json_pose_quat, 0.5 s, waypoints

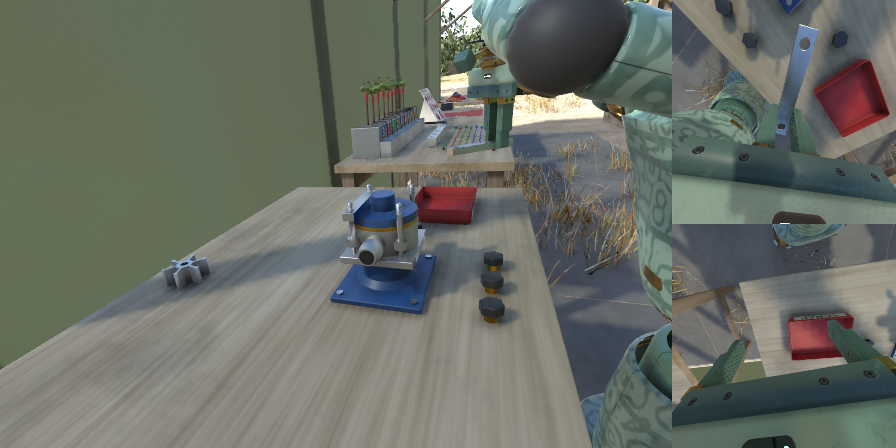R 398 -245 214, 0 0 -100, 0 100 0, 110. L 436 6 194, 0 1 -100, 54 -84 -1, 18. Base. Camera 517 686 309, 30 -88 -36, -95 -28 -11
{"right": {"position": [0.398, -0.245, 0.214], "rotation": [0.001, 0.000, -1.000, 0.000], "gripper": 0.110}, "left": {"position": [0.436, 0.006, 0.194], "rotation": [0.003, -0.960, -0.279, 0.001], "gripper": 0.018}, "base": [0.000, 0.000, 0.000]}

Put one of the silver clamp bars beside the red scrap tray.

{"right": {"position": [0.399, -0.244, 0.214]}, "left": {"position": [0.432, 0.002, 0.061], "rotation": [-0.001, -1.000, -0.026, 0.005], "gripper": 0.000}}
